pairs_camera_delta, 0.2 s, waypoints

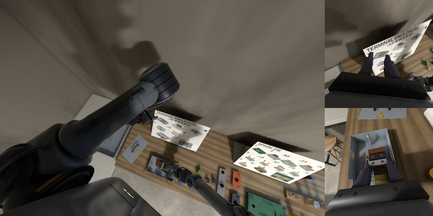R 13 474 877, -69 7 72, 33 -85 40, 45. L -55 51 729, 55 -1 83, 56 74 -36, 32. Base. Camera 1018, 0 -43 -90

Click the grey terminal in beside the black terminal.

R: position x=+0 y=+0 z=-1 rotation rx=-0.1 ry=+0.0 rz=+0.5 grip=+4 | L: position x=+0 y=+0 z=+0 rotation rx=-0.1 ry=+0.1 rz=+0.0 | base forward=+0 left=+0 turn_left=+0.0
